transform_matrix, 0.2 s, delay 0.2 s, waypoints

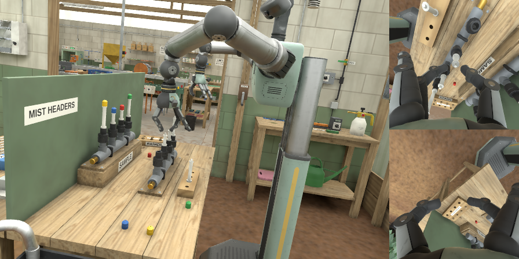R 436 -401 283, 1 0 -100, -78 62 0, 47, tips 0 -33 129, 23 103 129, 0 31 130, -23 103 129. L 466 285 219, -5 -3 -100, 90 42 -5, 25, tips 0 22 144, 23 -88 140, 0 -20 146, -23 -91 138. Base. Camera 238 1387 483, 10 -97 -22, -98 -13 12
right matrix: -0.623 -0.783 0.005 0.436 -0.783 0.623 0.002 -0.401 -0.005 -0.003 -1.000 0.283; gripper: 0.047; thumb: 0.000 -0.033 0.129; index: 0.023 0.103 0.129; middle: 0.000 0.031 0.130; ring: -0.023 0.103 0.129
left matrix: -0.426 0.904 -0.045 0.466 0.905 0.424 -0.032 0.285 -0.009 -0.054 -0.998 0.219; gripper: 0.025; thumb: 0.000 0.022 0.144; index: 0.023 -0.088 0.140; middle: 0.000 -0.020 0.146; ring: -0.023 -0.091 0.138
base: 0.000 0.000 0.000

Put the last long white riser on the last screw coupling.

right matrix: -0.623 -0.783 0.005 0.436 -0.783 0.623 0.003 -0.401 -0.005 -0.002 -1.000 0.283; ring: -0.023 0.104 0.128
left matrix: -0.406 0.913 -0.048 0.435 0.914 0.405 -0.032 0.301 -0.010 -0.057 -0.998 0.219; gripper: 0.026; thumb: 0.000 0.023 0.145; index: 0.023 -0.099 0.133; middle: 0.000 -0.021 0.146; ring: -0.023 -0.101 0.130
base: 0.000 0.001 0.000
